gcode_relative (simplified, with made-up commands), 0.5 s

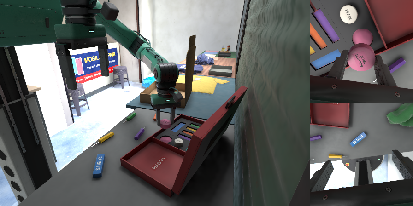R 420 -68 336, 0 0 -100, 0 -100 0, 110. L 536 195 90, 0 1 -100, -82 -58 -1, 48. Base. Camera 723 -402 448, -33 85 -40, 93 36 -1

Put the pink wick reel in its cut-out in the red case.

T1 G91 G1 X-0.4 Y0.1 Z0.1
T2 G91 G1 X7.1 Y-11.0 Z-33.4 A0.2 B0.2 C-1.7 S41.9
